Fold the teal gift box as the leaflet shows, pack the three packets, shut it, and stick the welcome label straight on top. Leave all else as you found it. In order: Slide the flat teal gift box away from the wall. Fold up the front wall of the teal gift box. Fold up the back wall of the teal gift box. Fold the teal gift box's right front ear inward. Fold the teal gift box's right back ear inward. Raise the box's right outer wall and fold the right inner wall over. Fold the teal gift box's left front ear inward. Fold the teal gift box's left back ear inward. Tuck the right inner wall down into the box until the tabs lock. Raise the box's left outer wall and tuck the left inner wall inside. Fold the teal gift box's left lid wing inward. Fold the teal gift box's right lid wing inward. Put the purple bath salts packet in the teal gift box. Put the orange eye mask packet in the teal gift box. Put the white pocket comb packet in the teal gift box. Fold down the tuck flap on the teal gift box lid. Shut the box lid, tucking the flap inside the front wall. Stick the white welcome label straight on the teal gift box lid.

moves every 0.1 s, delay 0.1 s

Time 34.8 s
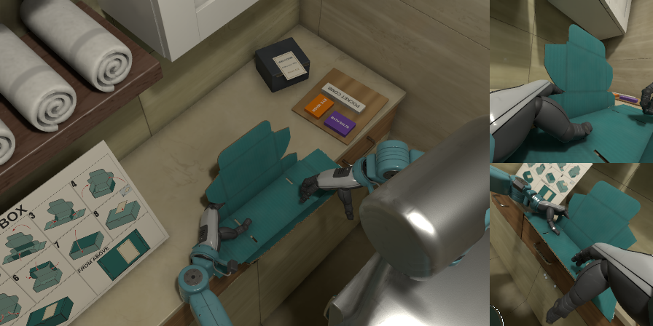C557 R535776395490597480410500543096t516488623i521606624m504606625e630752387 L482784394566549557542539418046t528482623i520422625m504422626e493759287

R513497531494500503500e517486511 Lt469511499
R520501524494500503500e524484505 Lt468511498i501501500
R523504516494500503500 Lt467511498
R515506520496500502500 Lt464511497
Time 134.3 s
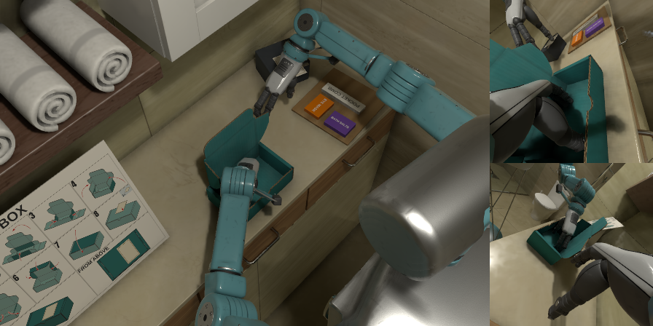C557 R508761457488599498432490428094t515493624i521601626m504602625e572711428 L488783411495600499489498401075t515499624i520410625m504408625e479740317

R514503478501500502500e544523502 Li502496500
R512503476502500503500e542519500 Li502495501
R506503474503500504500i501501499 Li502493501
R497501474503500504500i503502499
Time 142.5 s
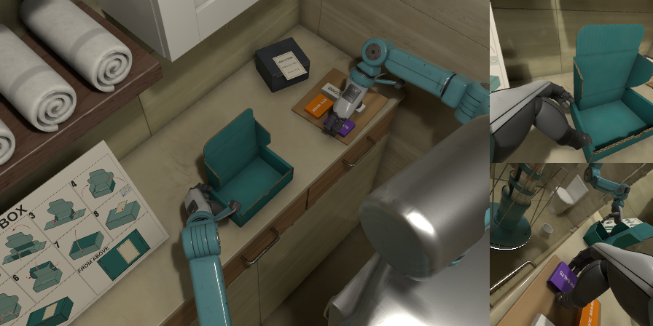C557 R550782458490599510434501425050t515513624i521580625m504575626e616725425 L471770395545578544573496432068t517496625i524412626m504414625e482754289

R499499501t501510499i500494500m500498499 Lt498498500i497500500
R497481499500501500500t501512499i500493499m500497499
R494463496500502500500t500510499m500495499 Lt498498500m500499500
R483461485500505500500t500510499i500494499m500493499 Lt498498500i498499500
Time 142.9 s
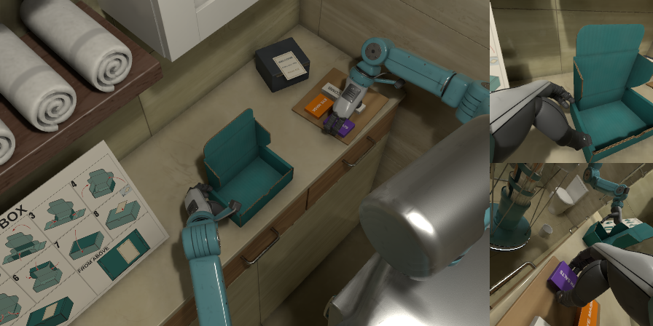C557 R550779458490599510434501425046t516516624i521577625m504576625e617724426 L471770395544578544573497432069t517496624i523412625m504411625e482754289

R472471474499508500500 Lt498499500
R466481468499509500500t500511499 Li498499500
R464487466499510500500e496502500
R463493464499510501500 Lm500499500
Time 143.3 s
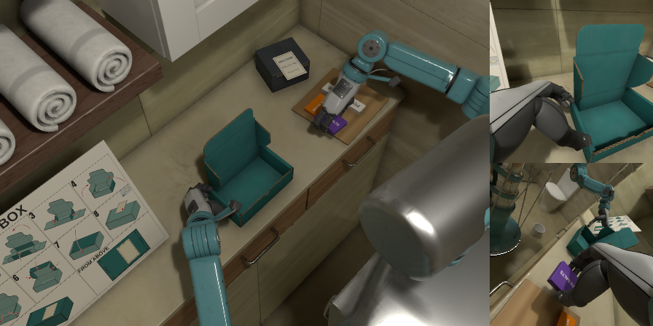C557 R538765446492599511425501433045t515515624i521576625m504575626e619722426 L471770395544578544573497432070t517496624i524412625m504411625e482754289

R463497462500509501500
R464499462500509500500
R464499463499510500500 Li497498500
R463500464499510501500
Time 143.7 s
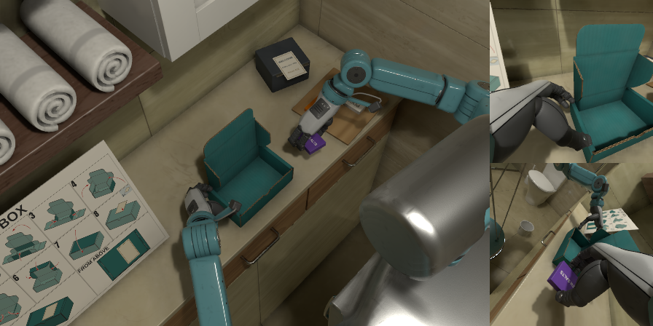C557 R525764432493599513418501443045t515515624i521576625m504575626e614725426 L471770395544578544573497432070t517496624i524412625m504410625e482754289

R461501465499509501500
R459501469500508500500
R456502475500506500500
R453505486
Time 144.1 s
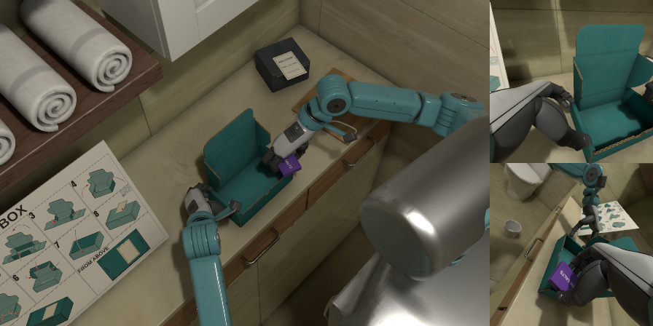C557 R509764416494599513411501454045t515515625i521576625m504575626e601731423 L471770395544578544573497432070t517496624i523412625m504410625e482754289

R454511495
R466523500
R481534501
R493538503
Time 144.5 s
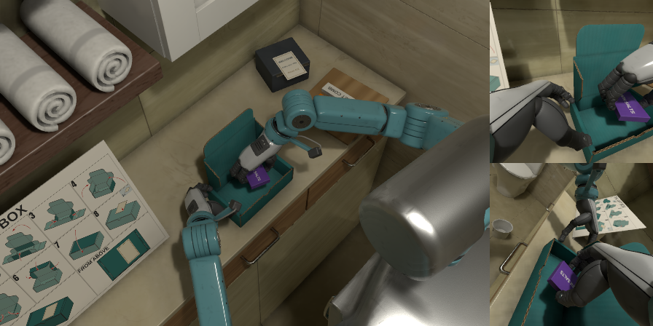C557 R491768412495599513410501457045t515515625i521576625m504575626e584734419 L471770395544578544573497432070t517496624i523412625m504410625e482754289

R498536502
R499526501t499511499
R500515501500501500500
R500506502
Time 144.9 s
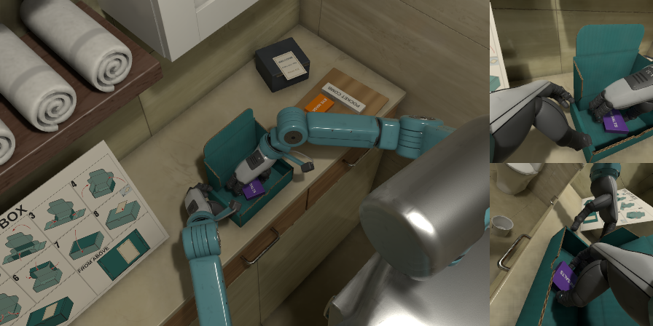C557 R490782412494599513410501456045t515515625i521576625m504575626e584738415 L471770395544578544573497432070t517496624i523412625m504410625e482754289

R500502502
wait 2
Rt500506499i500498500m500497499
Rt500499500i500499500m500499500
Ri500501500m500501500
Rt500499500i500502500m500502500
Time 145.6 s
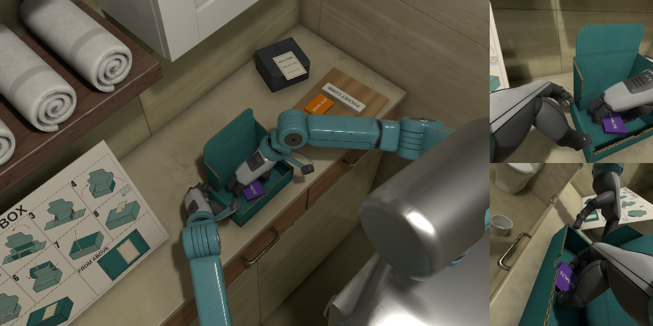C557 R490783412494599513410500457046t515514625i521576625m504575626e584738415 L471770395544578544573497432070t517496624i523412625m504410625e482754289

Rt500499500i500503500m500503500
Rt500498500i500504500m500503500
Rt500492500i500511500m500509500
R499501501t500488500i500519500m500514500
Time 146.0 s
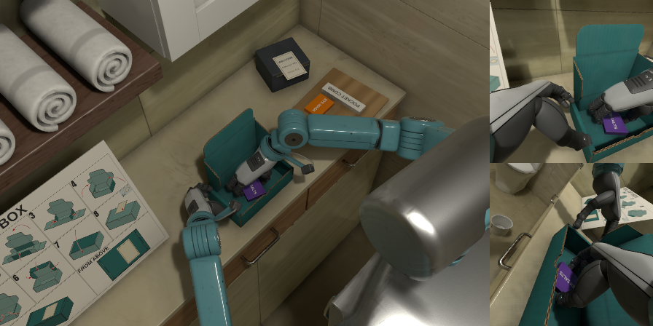C557 R490783412494599513410501457051t515512625i521577625m503578626e584738415 L471770395544578544573497432070t517496624i523412625m504410625e482754289

Rt500488499i500522499m500514499
Ri500518498
Rt501497500i500505500m501504500
Ri500496501
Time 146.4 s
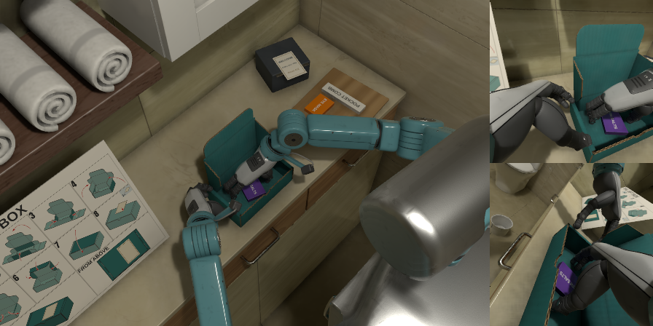C557 R490783412495599513410501457081t515500624i521600624m503593625e584738415 L471770395544578544573497432070t517496624i523412625m504410625e482754289

Ri500493501
Ri500495501
R500488501
R501465500
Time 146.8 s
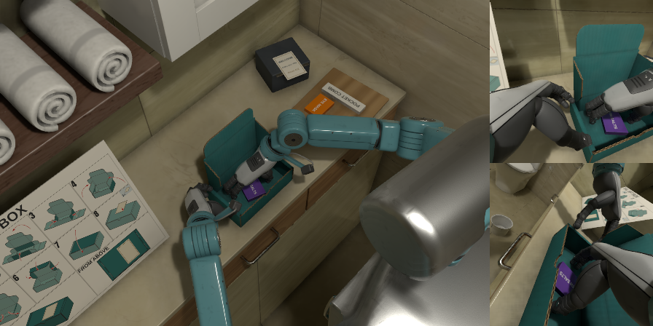C557 R490783412495599513410501457081t515499625i521595625m504594626e584738415 L471770395544578544573497432070t517496624i523412625m504410625e482754289

R510454500i500499500
R525459499
R539472504
R547486513
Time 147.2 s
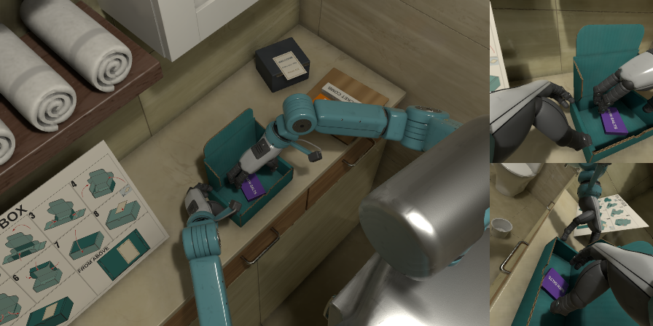C557 R495767412494599513410501457080t515499625i521594626m504594626e588734420 L471770395544578544573497432070t517496624i523412625m504410625e482754289

R546495523499502500500
R539499529499507500500
R532500530499512499500
R527501528500516499500
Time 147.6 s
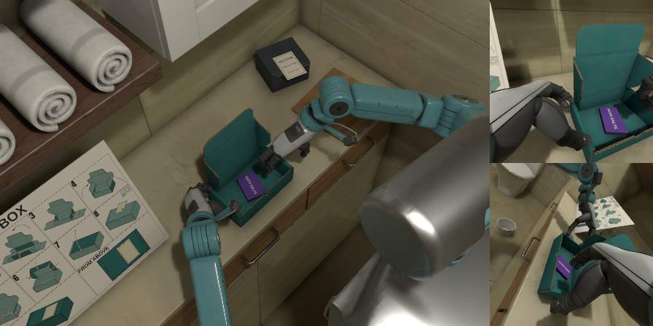C557 R513763420494599513408500461080t515499625i521594625m504594626e606730423 L471770395544578544573497432070t517496624i523412625m504410625e482754289

R524502527500519500500
R522502528500520500500
R519502530500519500500
R515503532500519499500
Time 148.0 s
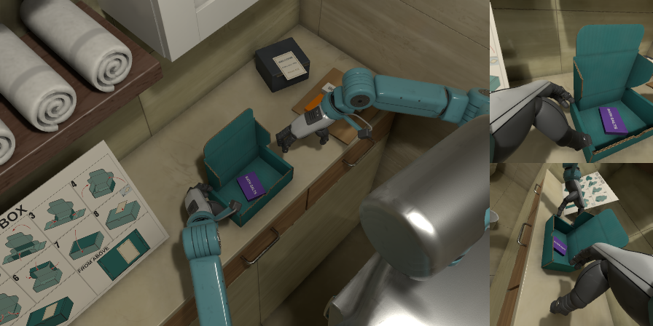C557 R525763433499599514401500490080t515499625i521594625m504594626e620727423 L471770395544578544573497432070t517496624i523412625m504410625e482754289

R512505534500520499500
R509505535500520500500
R508506535500519500500
R507506535500519500500
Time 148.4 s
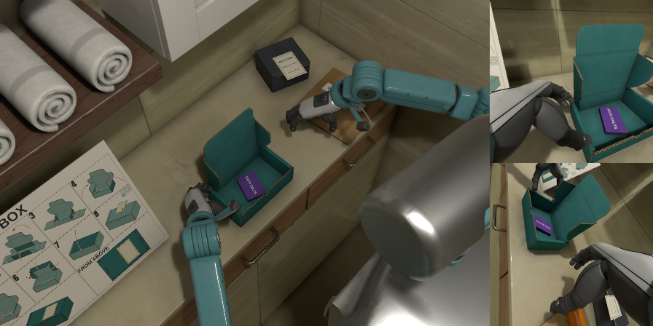C557 R530764445503599514401500515080t515499625i521594625m504594626e622726423 L471770395544578544573497432070t517496624i523412625m504410625e482754289

R507506535500519500500
R506506534500519500500
R506506533500518500500
R506506532500518500500
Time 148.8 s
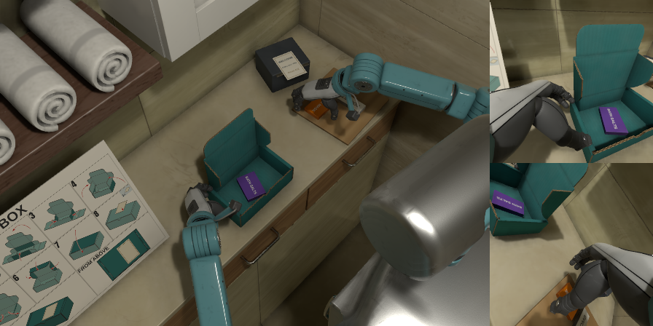C557 R533766461506599512411500545080t515499625i521594625m504594626e619728423 L471770395544578544573497432070t517496624i523412625m504410625e482754289

R507505532501517500500
R506505531501517500500
R504504524500513499500
R502503512
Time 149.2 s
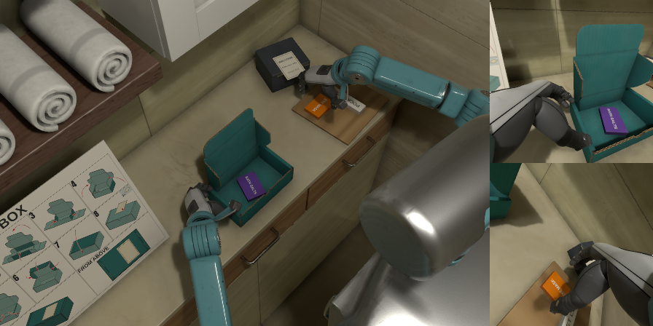C557 R536768472509599510423500563080t515499625i521594625m504594626e616729423 L471770395544578544573497432070t517496624i523412625m504410625e482754289

R500501504
R500501501501500500500
hold
hold
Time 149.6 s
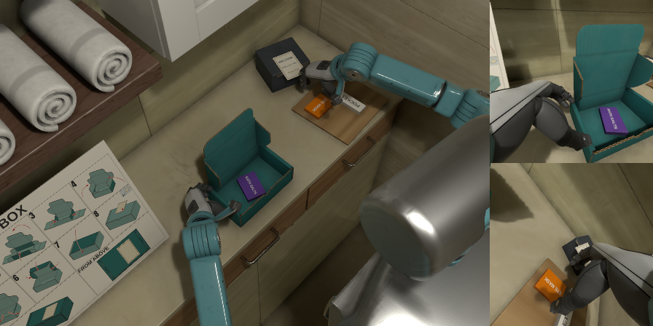C557 R536768475510599510426501568080t515499625i521594625m504594626e615729423 L471770395544578544573497432070t517496624i523412625m504410625e482754289

R499510502t500502500i500498500m500498500
R499518502t500504500i500495500m500496500
R500522501m500496500
R499520501t499504500i500495500m500495500
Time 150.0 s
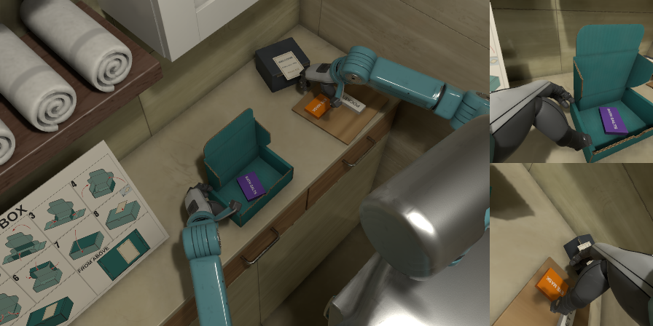C557 R536772475510599510426500568076t516501625i521592625m504593626e615730423 L471770395544578544573497432070t517496624i523412625m504410625e482754289

R499521501t499504500i500495500m500495500
R499520501t500504500i500495500m500495500
R500516502t500504500i500495500m500495500
R500511502t500504500i500495500m500495500
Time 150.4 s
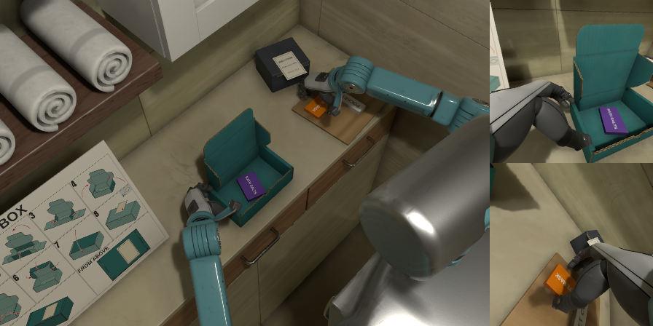C557 R536780475510599510426500568066t515506625i521586625m504587626e614733421 L471770395544578544573497432070t517496624i523412625m504410625e482754289

Rt500504500i500495500m500495500
R500503500499501500500t500504500i500495500m500495500
R500503500t500504500m500495500
Rt500504500i500495500m500494500
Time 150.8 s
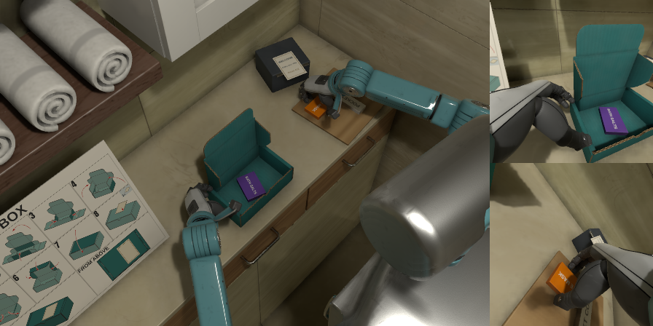C557 R536782475509599510427500568056t515510625i521582625m505581626e614733420 L471770395544578544573497432070t517496624i523412625m504410625e482754289

Rt500504500i500495500m500494500
Rt500504500m500494500
Rt500499500i500495500m500499500
Ri500495500
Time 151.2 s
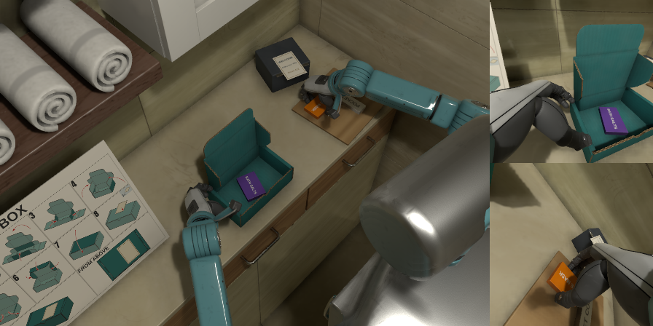C557 R536782475509599510427500568049t515513625i521578626m505575626e614733420 L471770395544578544573497432070t517496624i523412625m504410625e482754289

Ri500495500
R500494500499498499500i501494500
R500476498499494499500
R499466493500490500500t500504499i500499499m500498499
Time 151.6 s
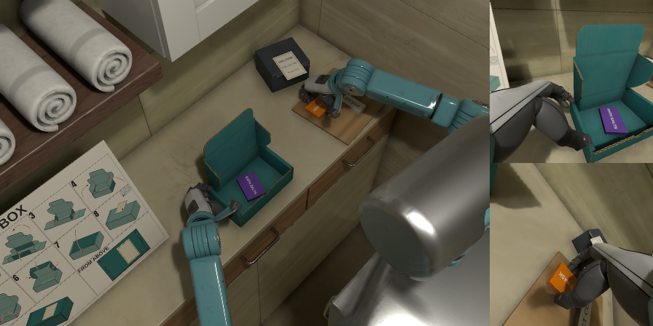C557 R536780475509599510425501567048t515511625i521574626m505575626e614733421 L471770395544578544573497432070t517496624i523412625m504410625e482754289

R498471482500485500500t501509499i499498499m500497499
R497481473500483500500t501513499i499495499m500496499
R497488468500482500500i500493499m500496499
R497492466499482500500t500511499i500492499m500495499
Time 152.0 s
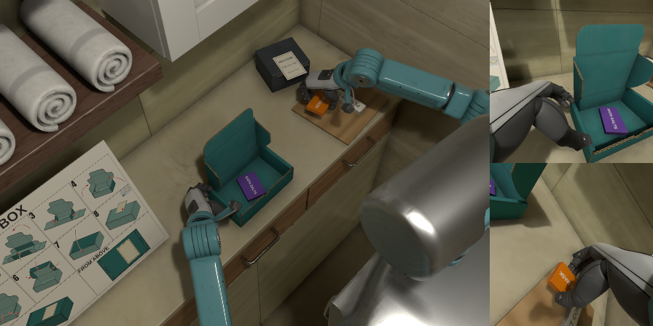C557 R536768466507599513413500549046t515514624i521574625m504574625e620728423 L471770395544578544573497432070t517496624i523412625m504410625e482754289

R497493466499482499500
R496494466499482499500m500495499
R494495466499482500500
R491496467499482500500
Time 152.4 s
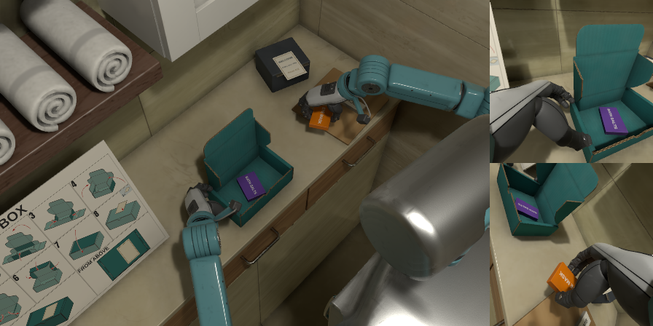C557 R534765449503599514402500521045t515514624i521573625m504574625e626725422 L471770395544578544573497432070t517496624i523412625m504410625e482754289

R488497468499482500500
R484498469500482500500
R480500471500482500500
R478501472499482500500
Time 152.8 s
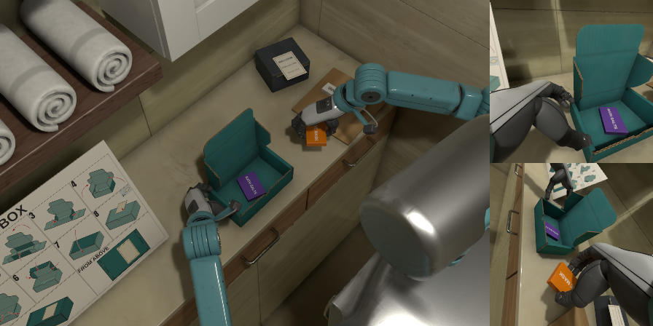C557 R529764437500599515400500498045t515514624i521573625m504574625e624726423 L471770395544578544573497432070t517496624i523412625m504410625e482754289

R476501473499482500500
R474501473499484500500
R471501472499488500500
R467501470499492500500
